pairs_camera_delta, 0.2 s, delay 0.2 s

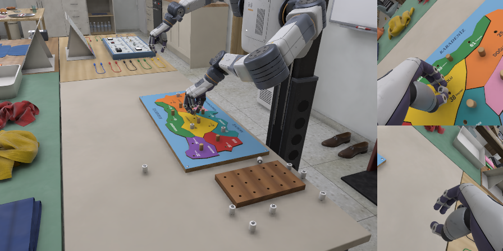R -158 -397 1603, -1 89 46, -93 15 -32, 23, tips 15 28 124, 24 66 125, 6 66 125, -10 40 66, -21 40 59. L 25 -61 1213, -1 88 48, 99 -7 14, 8, tips 15 -36 123, 23 -60 125, 6 -58 124, -10 -42 56, -22 -42 51. Base. Camera 549, 1 -89 -46

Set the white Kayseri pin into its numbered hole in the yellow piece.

R: position x=+0 y=+0 z=+1 grip=+1 thumb thumb_x=+0 thumb_y=+0 thumb_z=+0 index index_x=+0 index_y=+0 index_z=+0 middle middle_x=+0 middle_y=+1 middle_z=+0 ring ring_x=+0 ring_y=+0 ring_z=+0 little little_x=+0 little_y=+0 little_z=+0 | L: position x=+1 y=+5 z=+3 rotation rx=+0.0 ry=-0.7 rz=+1.3 grip=-8 thumb thumb_x=+1 thumb_y=-10 thumb_z=-3 index index_x=-1 index_y=+6 index_z=-2 middle middle_x=+0 middle_y=+5 middle_z=-2 ring ring_x=+0 ring_y=+0 ring_z=+0 little little_x=+0 little_y=+0 little_z=+0 | base forward=+0 left=+0 turn_left=+0.0
